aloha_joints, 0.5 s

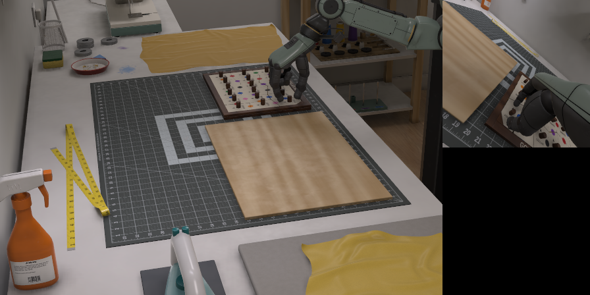R joints 49 -11 120 12 -75 -20, 392 -265 37, 0 0 -100, 88 -48 0, 15, tips 19 32 148, 20 80 150, 8 53 89, -13 48 79. Torso joints 779. Base. Camera 1790 1010 795, -60 -67 -44, -73 68 -5
[0.851, -0.185, 2.101, 0.215, -1.307, -0.345, 0.13, 0.019, 0.032, 0.148, 0.020, 0.080, 0.150, 0.008, 0.053, 0.089, -0.013, 0.048, 0.079, 0.779, 0.000, 0.000, 0.000]

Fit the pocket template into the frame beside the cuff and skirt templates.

[0.784, -0.160, 2.203, 0.150, -1.414, -0.228, 0.18, 0.019, 0.027, 0.148, 0.019, 0.085, 0.150, 0.008, 0.053, 0.089, -0.013, 0.049, 0.079, 0.779, 0.000, 0.000, 0.000]
